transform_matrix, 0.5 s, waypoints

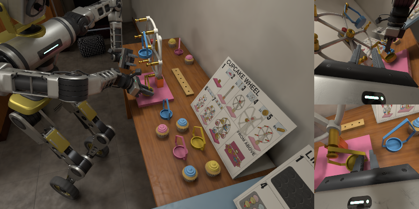R 427 213 77, 61 50 -61, 64 -77 0, 17. L 284 324 156, 84 -44 33, 2 -59 -81, 32. Base. Camera 786 -503 768, -30 65 -70, 91 41 0
right matrix: 0.470 0.636 0.612 0.427 0.390 -0.772 0.502 0.213 0.792 0.002 -0.610 0.077; gripper: 0.017
left matrix: -0.548 0.015 0.837 0.284 -0.681 -0.589 -0.435 0.324 0.487 -0.808 0.333 0.156; gripper: 0.032
base: 0.000 0.000 0.000

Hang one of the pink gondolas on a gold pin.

right matrix: 0.471 0.635 0.612 0.422 0.390 -0.772 0.502 0.209 0.792 0.002 -0.611 0.082; gripper: 0.024
left matrix: -0.548 0.015 0.837 0.284 -0.681 -0.589 -0.435 0.323 0.487 -0.808 0.333 0.156
